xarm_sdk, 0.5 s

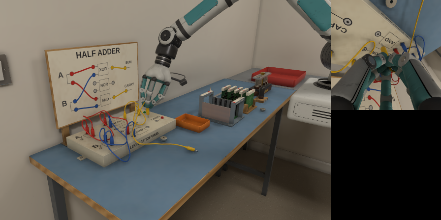R 611 354 136, 7 41 -91, 20 89 41, 7, tips 0 -8 149, 5 1 143, 7 11 149, -7 11 149, -6 1 144. Base. Camera 33 1022 440, 56 -75 -35, -80 -60 1
arm.set_servo_cartesian([611.0, 354.0, 135.7, 155.7, -0.9, 167.9])
arm.set_gripper_position(37)
arm.move_thumb(0.0, -8.4, 148.7)
arm.move_index(4.8, 0.9, 142.6)
arm.move_middle(7.3, 10.9, 148.8)
arm.move_ring(-7.1, 10.7, 149.0)
arm.move_little(-5.7, 1.2, 143.7)
base.move(0.0, 0.0, 0.0)

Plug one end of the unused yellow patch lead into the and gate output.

arm.set_servo_cartesian([613.3, 353.6, 120.1, 155.0, -0.8, 167.8])
arm.set_gripper_position(0)
arm.move_thumb(0.0, 5.2, 141.2)
arm.move_index(-6.8, 1.0, 135.2)
arm.move_middle(2.2, 3.5, 143.8)
arm.move_ring(-3.0, 3.2, 144.2)
arm.move_little(5.9, -0.1, 137.3)
